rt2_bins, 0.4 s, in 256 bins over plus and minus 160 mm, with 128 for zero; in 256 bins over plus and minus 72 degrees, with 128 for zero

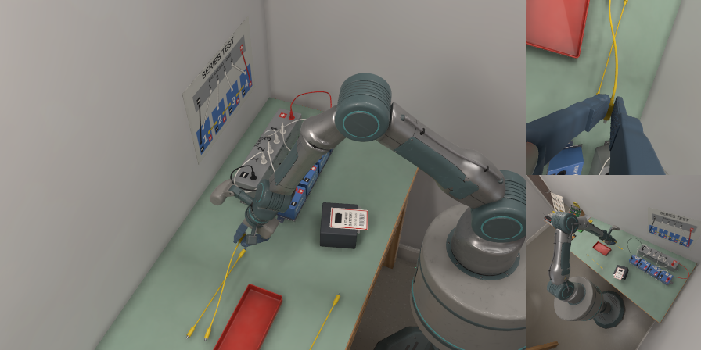R 623 229 153, 43 14 -89, 89 10 44, 8. Camera -12 893 1447, 41 -52 -75, -83 -56 -7

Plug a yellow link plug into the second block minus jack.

0 126 142 198 143 124 131 239
